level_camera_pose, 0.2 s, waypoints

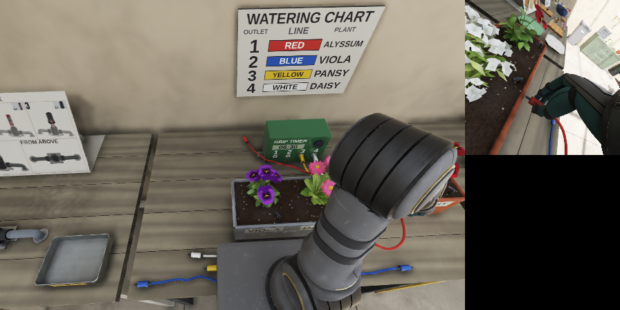R 470 585 244, -9 98 15, 98 11 -16, 9, tips 12 28 105, 20 49 106, 5 50 105. Base. Head -3 53. Camera 1559, 0 80 60, 100 0 0
R618646311491598515598511484009t500500500i500500500m500500500 B500500500 E500500

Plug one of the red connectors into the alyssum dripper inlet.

R616661307490599514599510500000t503522491i498487495m499491496
